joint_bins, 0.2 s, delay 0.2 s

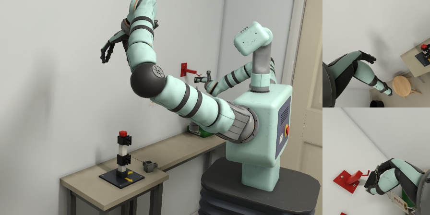R joints 87 100 -115 96 17 -72 -117, 510 -675 365, 97 -26 -1, -26 -96 -8, 39, tips 13 13 104, 17 62 105, 3 67 104. L joints 112 78 -54 99 137 -125 93, 450 242 595, 0 0 -100, -100 0 0, 81, tips 13 10 103, 18 -89 104, 3 -89 105. Torso joints 287. Base. Camera -241 1282 826, 43 -85 -29, -88 -46 6

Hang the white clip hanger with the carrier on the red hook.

129 126 129 126 132 126 126 75 128 128 128 128 128 128 128 128 128 128 128 128 128 128 128 128 255 128 128 128 128 128 128 128 128 128 128 128 128 128
